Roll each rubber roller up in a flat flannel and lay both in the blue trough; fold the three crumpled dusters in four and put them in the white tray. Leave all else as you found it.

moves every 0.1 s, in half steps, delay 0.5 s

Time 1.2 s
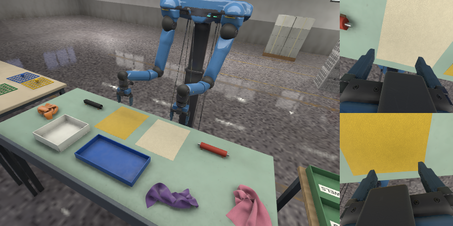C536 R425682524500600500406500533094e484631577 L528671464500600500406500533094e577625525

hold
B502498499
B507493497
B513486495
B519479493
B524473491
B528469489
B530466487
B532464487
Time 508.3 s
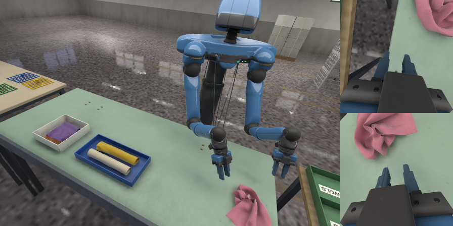C536 R585685371525586455413499451032e554674466 L655682377491591460409509540031e655676465

R504512440496536499500 L457484478498514501500
R504512440496536499500 L457484478497514503500
R505512446495532497500 L460484479497514503500
R503506470496520499500 L477492488498510501500
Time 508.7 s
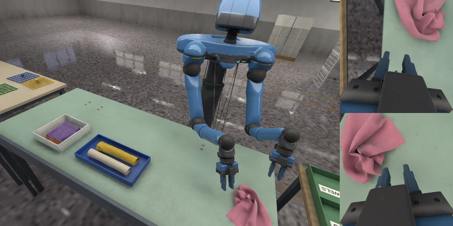C536 R586689358512587452403499476032e558668459 L646678371485591461414507551028e653673459

R499500492 L492496496
R500498500
hold
R499502498
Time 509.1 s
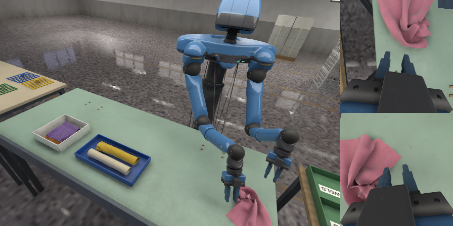C536 R587692345498586448400500503029e563660450 L636675366479590462421507560028e650669454

R498512488500502500500
R495522478500504500500
R496530474500504500500
R495532472500506500500
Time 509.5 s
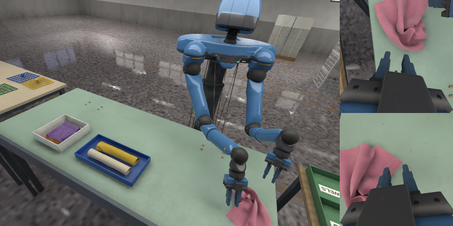C536 R587692342495585447400500509029e565656448 L634674365478590462423508563028e649668453

R494528477
R497524484499502498500
R499520492
R499514498
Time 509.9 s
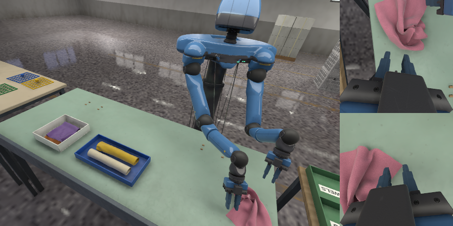C536 R587695340494585448401500510029e565654446 L634674365478590462423508563028e649668453

R500510500
R501510502
R501508502500500500497
R501508502500500500509
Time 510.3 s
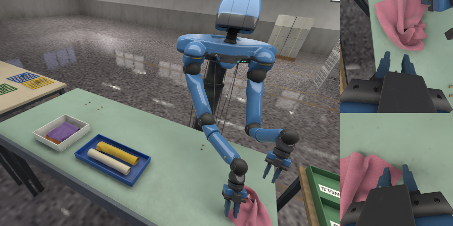C536 R586702334493585448401500513029e566648441 L634674365478590462423508563028e649668453

hold
hold
hold
hold
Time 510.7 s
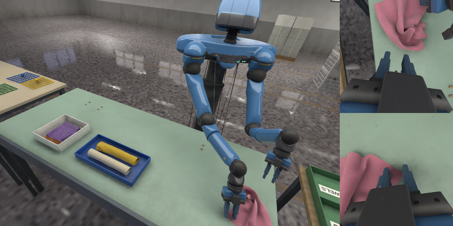C536 R586704334493585448401500513029e566648441 L634674365478590462423508563028e649668453

hold
hold
R502508499500500500495
R503508501500500500490
R503508501
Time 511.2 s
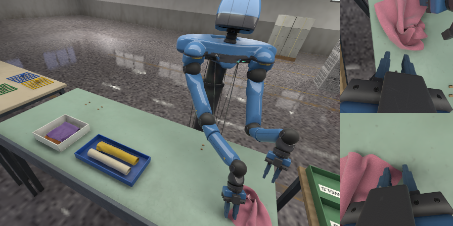C536 R586704334493585447401500513028e566648441 L634674366478590462423508563028e649668453

R504508501502500499490
R504508501502500499490
R504506501503500501491
R505506503
R504506501502500499491
R503506501500500500495
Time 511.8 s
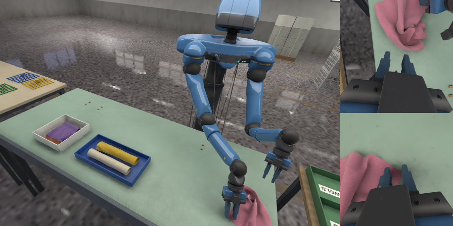C536 R586704334493584447401500514019e566648441 L634674365478590462423508563028e649668453

R503506501
hold
R500506500502500499500
hold
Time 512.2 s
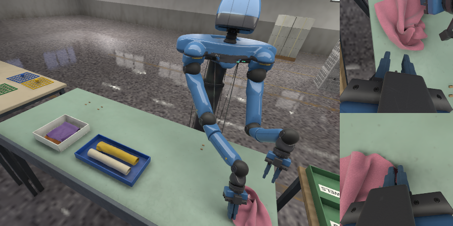C536 R587704334493585447401500514008e567646440 L634674365478590462423508563028e649668453

hold
hold
hold
R500500500
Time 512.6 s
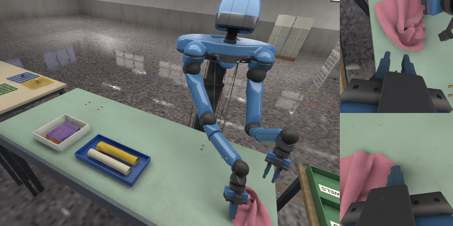C536 R588704334492584447401500514000e567646440 L634674365478590462423508563028e649668453

R500492500502500499508
R500484500
R498480501502500499520
R499478503506500498500
R500478500508500499527
R500482500508500499500
R500486500
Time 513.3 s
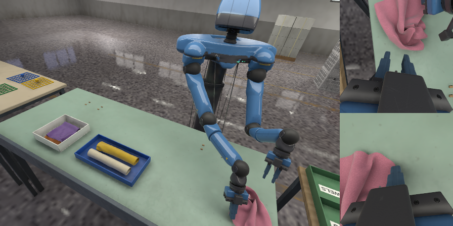C536 R588704334493585448401500513000e567646440 L634674365478590462423508563028e649668453

R500494500502500499500
R500498500502500499500
hold
hold
